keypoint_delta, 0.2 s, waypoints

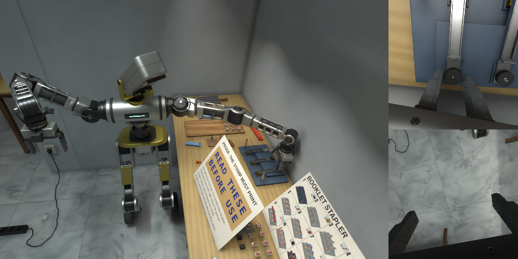R -562 685 700, 0 100 0, 99 0 16, 110. L 498 944 884, 0 100 0, -2 0 100, 31. Base. Camera 1009, 2 63 78, 100 -4 0

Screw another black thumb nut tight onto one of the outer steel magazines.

R499500501 L500501500479500495521500505 B500500500
